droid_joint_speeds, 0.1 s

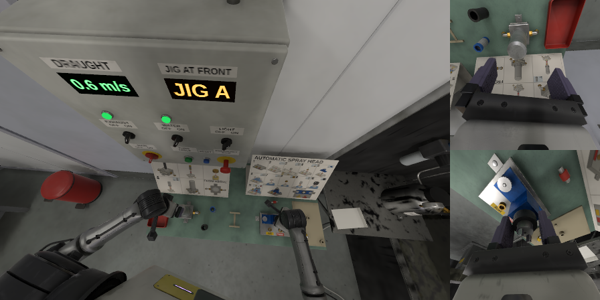R joints -8 21 -20 104 16 -88 128, 320 -237 101, 0 0 -100, 97 -25 0, 47. L joints -25 40 -18 141 26 -99 41, 196 264 245, 0 0 -100, 0 100 0, 94. Torso joints 517. Base. Camera 219 20 939, 41 14 -90, 32 -95 0

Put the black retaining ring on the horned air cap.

[0.00, 0.00, 0.00, 0.00, 0.00, 0.00, 0.00, 0.42, 0.00, 0.00, 0.00, 0.00, 0.00, 0.00, 0.00, 0.00, 0.000, 0.000, 0.000, 0.00]
